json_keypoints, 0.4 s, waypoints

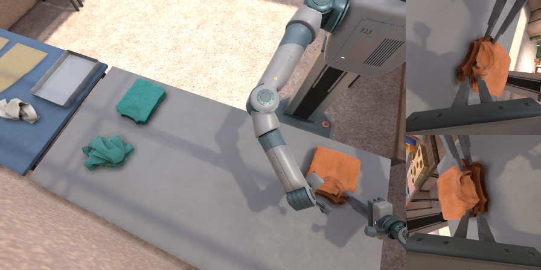R 606 -20 63, -54 30 -79, 69 -37 -62, 22. L 620 139 63, -50 -36 -79, -64 -46 62, 22. Base. Camera 933 -312 979, -35 -21 -91, -39 92 -6
{"right": {"points": [671.2, -55.9, 157.7, 591.6, -12.3, 76.4, 620.7, -28.1, 50.4]}, "left": {"points": [680.2, 181.5, 157.8, 606.1, 129.0, 76.6, 633.1, 148.4, 50.4]}, "base": [0.0, 0.0, 0.000]}

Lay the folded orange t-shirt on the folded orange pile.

{"right": {"points": [705.9, -68.9, 160.5, 626.4, -25.7, 78.9, 655.8, -41.4, 52.9]}, "left": {"points": [714.4, 197.0, 160.6, 640.3, 144.9, 79.1, 667.4, 164.3, 53.0]}}
